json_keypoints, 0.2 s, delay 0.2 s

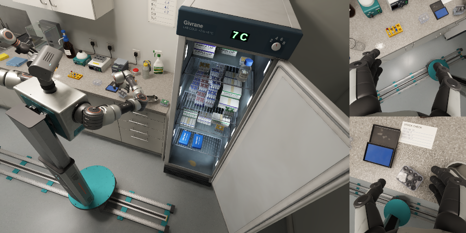R 642 56 92, 35 29 -89, 53 -85 -7, 100, tips 0 -60 145, 23 58 146, 0 58 146, -23 57 147. L 337 593 355, 47 -15 -87, -31 -95 0, 118, tips 0 68 145, 23 -67 147, 0 -67 146, -23 -67 146. Base. Camera -364 -916 1242, 62 26 -74, 48 -87 9
{"right": {"points": [600.1, 21.4, 198.6, 610.5, 107.4, 96.1, 674.0, 5.6, 87.6], "thumb": [0.0, -60.1, 145.2], "index": [23.0, 58.0, 146.4], "middle": [0.0, 57.8, 146.4], "ring": [-23.0, 57.5, 146.6]}, "left": {"points": [280.7, 611.8, 459.6, 315.9, 527.8, 355.4, 358.9, 658.6, 355.5], "thumb": [0.0, 68.3, 144.8], "index": [23.0, -67.4, 146.8], "middle": [0.0, -67.0, 146.4], "ring": [-23.0, -67.3, 146.5]}, "base": [0.0, 0.0, 0.000]}

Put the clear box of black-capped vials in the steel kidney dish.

{"right": {"points": [597.1, 39.6, 205.9, 624.1, 115.5, 98.4, 655.6, -0.7, 91.9], "thumb": [0.0, -60.9, 145.2], "index": [23.0, 57.5, 146.2], "middle": [0.0, 57.6, 146.3], "ring": [-23.0, 57.8, 146.6]}, "left": {"points": [280.5, 611.8, 459.6, 315.8, 527.8, 355.5, 358.9, 658.6, 355.5], "thumb": [0.0, 68.5, 144.7], "index": [23.0, -67.3, 146.9], "middle": [0.0, -66.7, 146.3], "ring": [-23.0, -67.4, 146.1]}}
